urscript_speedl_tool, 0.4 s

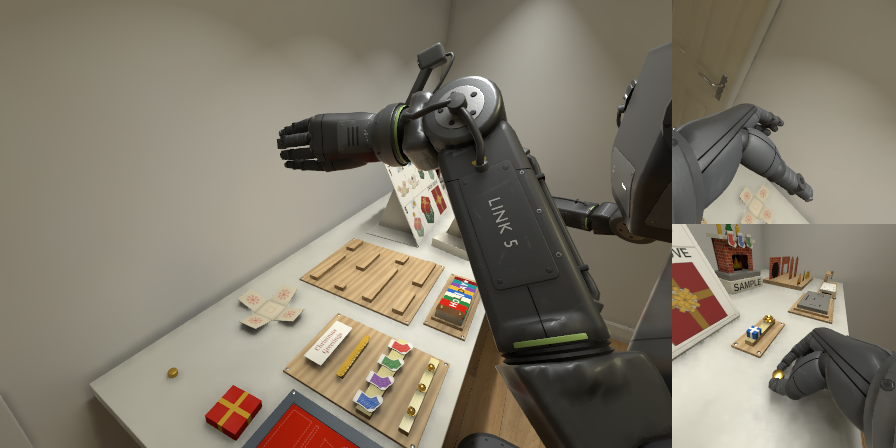R 568 484 1081, -48 82 31, 50 -3 86, 6, tips 14 25 105, 13 50 105, 5 37 62, -8 34 55, -18 33 50. L -19 73 442, -29 27 92, 96 2 30, 81, tips 13 10 103, 18 -89 104, 3 -89 105, -11 -90 102, -24 -88 86. Base. Camera 1296, 1 42 91, 100 -2 0

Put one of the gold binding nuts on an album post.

speedl(in_tool([0.079, -0.013, -0.114, 0.14, 0.00, -0.20]), a=5) # right
rq_move(255) # right
set_thumb([-0.001, 0.003, 0.000]) # right
set_index([0.001, -0.001, 0.001]) # right
set_middle([0.000, 0.000, -0.007]) # right
set_ring([0.000, 0.001, -0.006]) # right
set_little([0.000, 0.000, -0.007]) # right
speedl(in_tool([0.000, 0.000, 0.001, 0.00, 0.00, 0.00]), a=5) # left
rq_move(0) # left
set_thumb([0.000, 0.000, 0.000]) # left
set_index([0.000, 0.000, 0.000]) # left
set_middle([0.000, 0.000, 0.000]) # left
set_ring([0.000, 0.000, 0.000]) # left
set_little([0.000, 0.000, 0.000]) # left
set_base([0.000, 0.000, 0.000])
